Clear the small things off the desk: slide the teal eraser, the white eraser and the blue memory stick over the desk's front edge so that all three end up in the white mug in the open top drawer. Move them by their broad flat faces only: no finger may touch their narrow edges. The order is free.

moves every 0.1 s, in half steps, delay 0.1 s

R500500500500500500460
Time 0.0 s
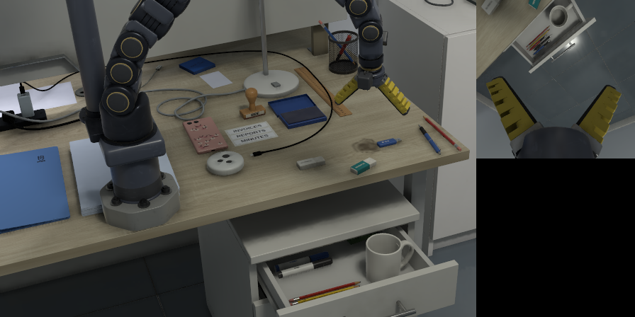C531 R551671575504599510589501454088e510592572

R499504504501506496460
R498510511504514491460
R498516517507522486460
R497520521508528484460
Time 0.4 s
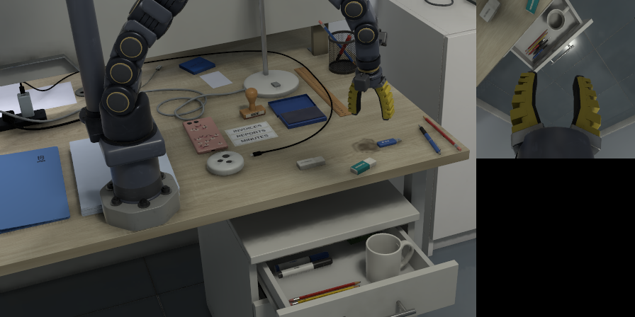C531 R551673577511599512584497446030e508592572

R496522526510530483470
R498520525510532481500
R498522525512532483500
R498522525512530483500
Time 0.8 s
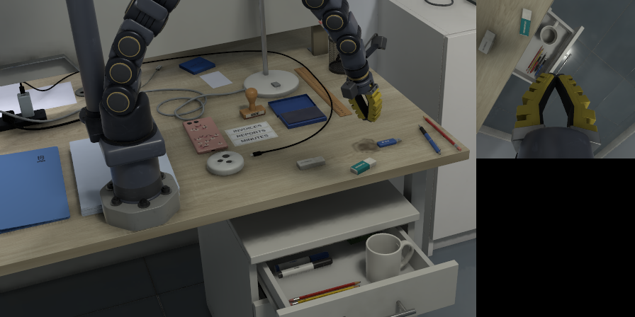C531 R550678582527595515568492427000e504593574

R496522526513530485500
R496524526513532487500
R496524526513532487500
R496526528513532487500
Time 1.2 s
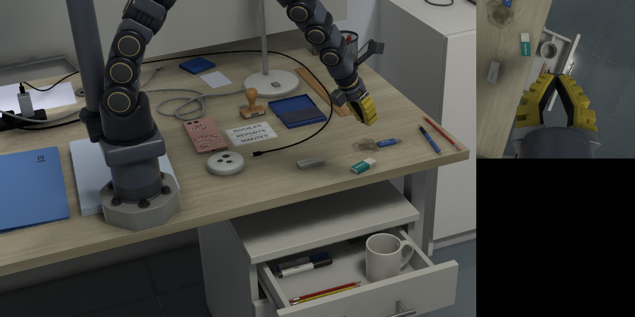C531 R549684588542589516546494412000e503597575

R496526528514532488500
R497526530514534490500
R497526530513534493500
R497526530511534493500
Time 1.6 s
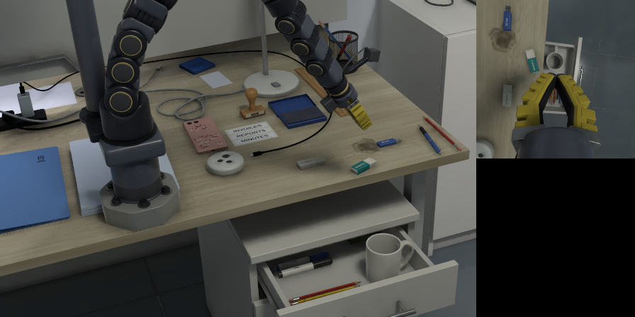C531 R549689594551585513526500403000e503602578

R497526530509536494500
R495528532509536496500
R495528532508536498500
R497526532506536499500
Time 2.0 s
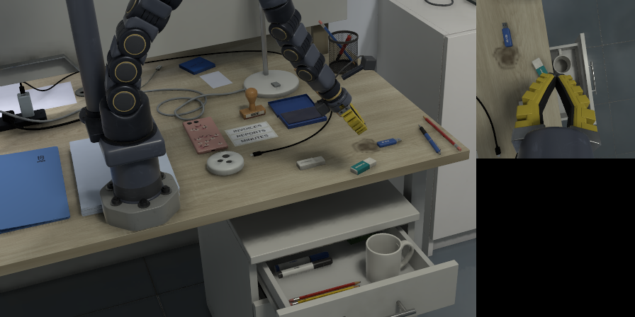C531 R548694600556583504499505400000e505608586

R497526532504538501500
R497528530500538502500
R495528530499536502500
R497524530498536500500
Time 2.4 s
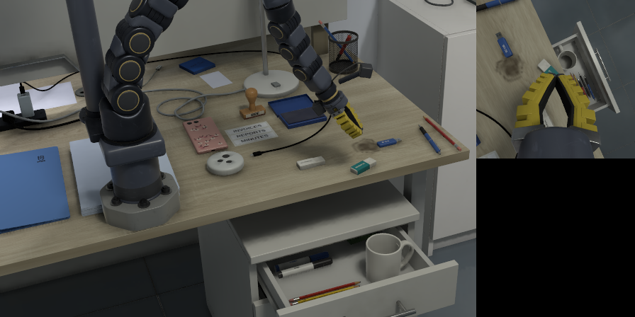C531 R547700607554584490472506404000e507612601

R499524529498538499500
R496526528496536501500
R495524530494536501500
R497524530492538500500
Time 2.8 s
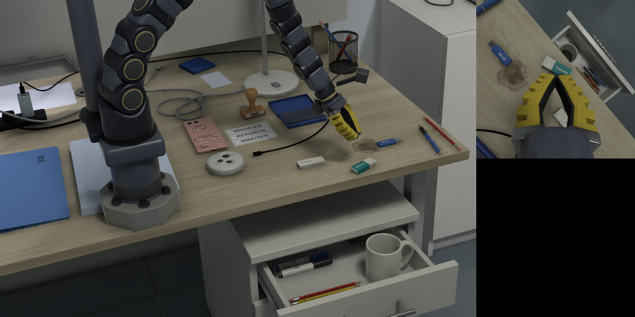C531 R547705613548583473447503415000e508618615

R495524524491534498500
R494518520493526498500
R497510513496516499500
R498506507
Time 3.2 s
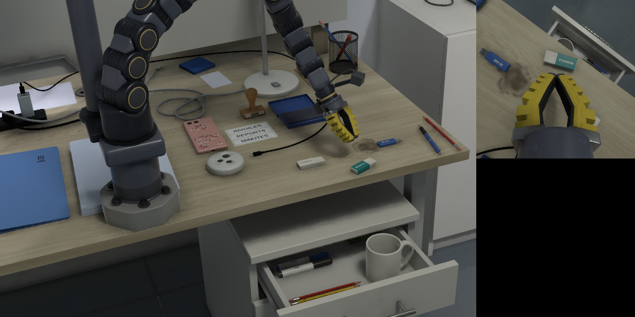C531 R546710617542581459431500427000e508625625

hold
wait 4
R502500500
hold
R502498500
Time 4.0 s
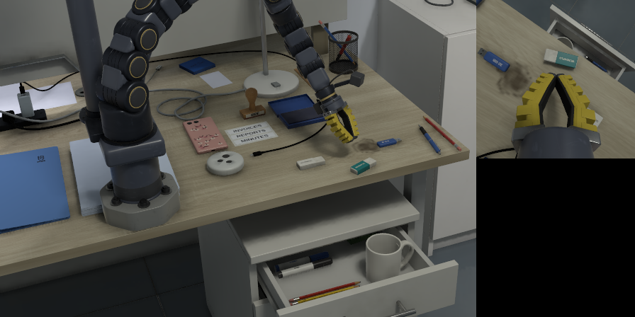C531 R546710617542581459431499428000e508625625

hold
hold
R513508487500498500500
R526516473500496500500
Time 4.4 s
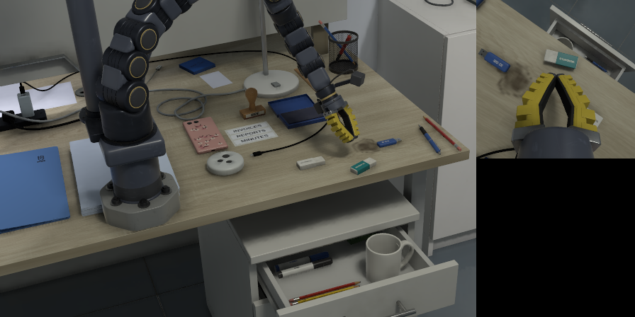C531 R548711615542581459432499427000e508625625

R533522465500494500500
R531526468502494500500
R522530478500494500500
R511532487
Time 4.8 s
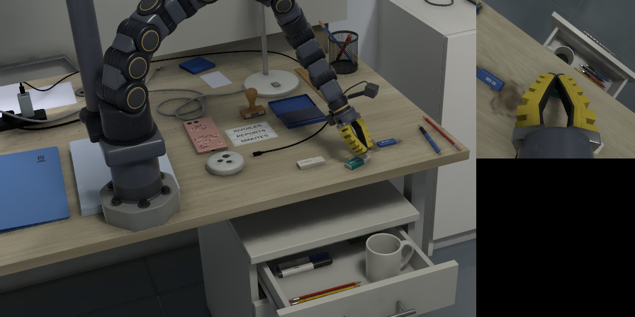C531 R554716610544581461435499424000e513631620

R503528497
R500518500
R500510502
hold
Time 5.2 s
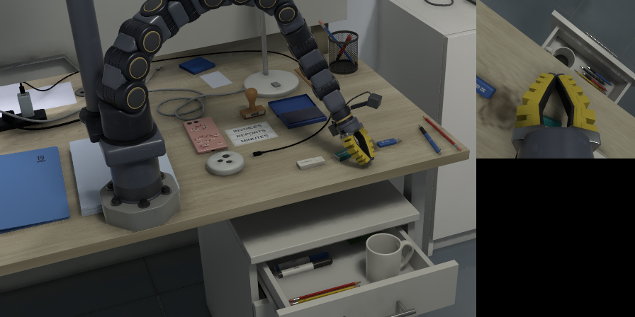C531 R554720609544581461435499424000e513635621

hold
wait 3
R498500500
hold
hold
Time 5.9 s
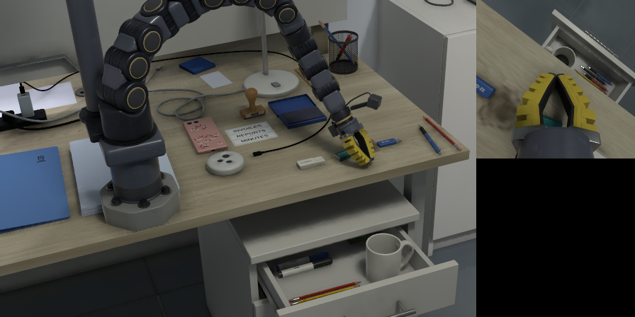C531 R554720609544581461435499424000e513635621

hold
R498480500
R496460507502502500500
R482454535502512500500
R464462564500522500500
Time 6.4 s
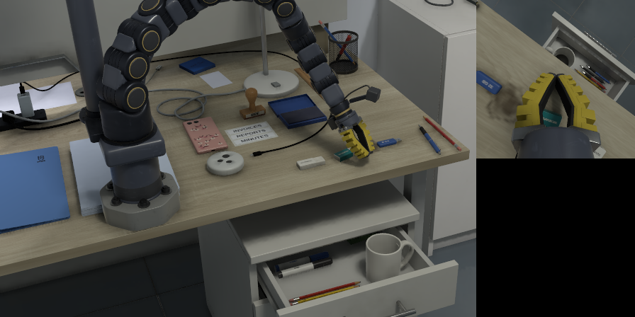C531 R551712615542581459430500428000e511629622

R454478581500528502500
R452488583500528502500
R458494574500524500500
R466496557500518500500
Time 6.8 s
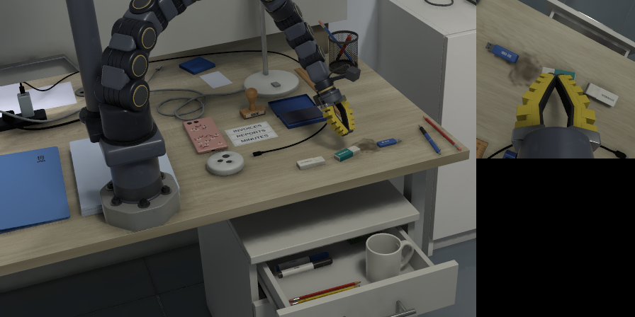C531 R543710629534581453419500441000e503628638

R483498533500510500500
R495500512500504500500
hold
hold
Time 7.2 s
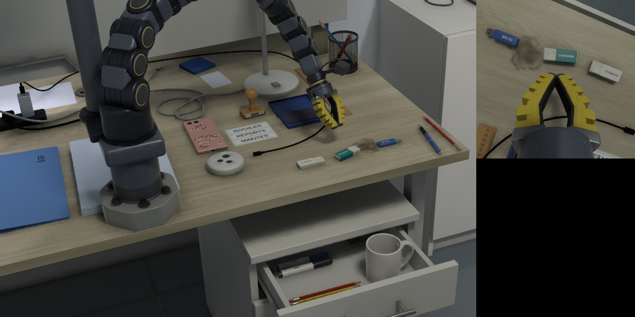C531 R540710633532581451416500445000e501629642

hold
hold
hold
R501498498
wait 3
R512508483
